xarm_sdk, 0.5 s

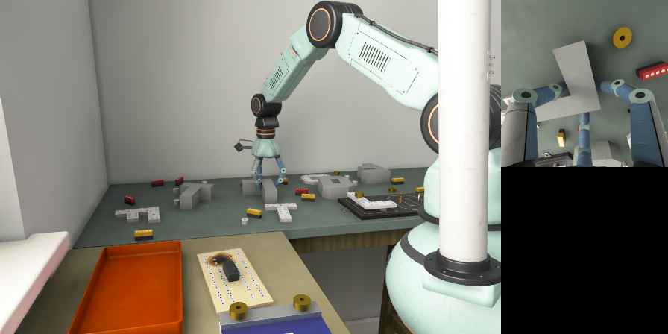R 575 -118 37, 0 0 -100, 12 -99 0, 57, tips 0 -36 146, 31 18 146, -32 18 147. Base. Camera -205 687 381, 70 -66 -25, -69 -73 0
arm.set_servo_cartesian([574.5, -118.0, 37.2, -180.0, 0.0, 7.1])
arm.set_gripper_position(339)
arm.move_thumb(0.0, -36.3, 146.3)
arm.move_index(31.5, 18.0, 146.3)
arm.move_middle(-31.6, 18.1, 146.6)
base.move(0.0, 0.0, 0.0)

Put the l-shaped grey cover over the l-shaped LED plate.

arm.set_servo_cartesian([574.2, -117.9, 35.4, -180.0, 0.0, 7.1])
arm.set_gripper_position(256)
arm.move_thumb(0.0, -31.0, 145.9)
arm.move_index(25.6, 15.0, 145.4)
arm.move_middle(-25.7, 14.6, 145.6)
base.move(0.0, -0.2, 0.0)
